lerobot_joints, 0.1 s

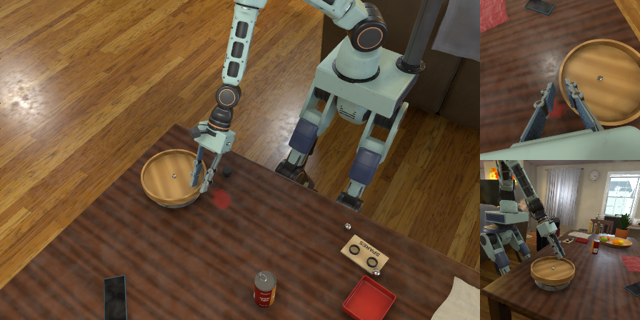R joints 51 49 29 112 28 -6 115, 584 -204 88, 55 0 -84, 1 -100 1, 26. Torso joints 334. Camera 1171 373 1147, -52 -38 -76, -58 81 -1
{"j1.pos": 50.6, "j2.pos": 49.1, "j3.pos": 29.0, "j4.pos": 111.7, "j5.pos": 28.4, "j6.pos": -6.0, "j7.pos": 114.6, "grip.pos": 19, "t1.pos": 334.0}

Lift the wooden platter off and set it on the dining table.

{"j1.pos": 51.0, "j2.pos": 50.8, "j3.pos": 29.5, "j4.pos": 111.4, "j5.pos": 27.8, "j6.pos": -7.2, "j7.pos": 114.1, "grip.pos": 19, "t1.pos": 334.1}
